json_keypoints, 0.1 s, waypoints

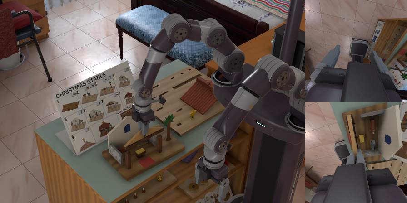R 419 -315 196, 0 0 -100, -8 -100 0, 9. L 510 144 293, 0 0 -100, 0 -100 0, 94. Base. Camera 1380 829 1523, -52 -59 -62, -75 66 0
{"right": {"points": [419.5, -314.8, 316.4, 420.1, -300.0, 196.4, 417.9, -329.2, 196.4]}, "left": {"points": [510.3, 143.7, 413.2, 510.2, 86.8, 293.1, 510.2, 200.8, 293.2]}, "base": [0.0, 0.0, 0.000]}

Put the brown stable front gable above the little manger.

{"right": {"points": [418.5, -314.8, 314.5, 419.2, -304.8, 194.6, 417.7, -324.7, 194.5]}, "left": {"points": [509.2, 143.7, 413.6, 509.1, 86.7, 293.6, 509.2, 200.7, 293.6]}}
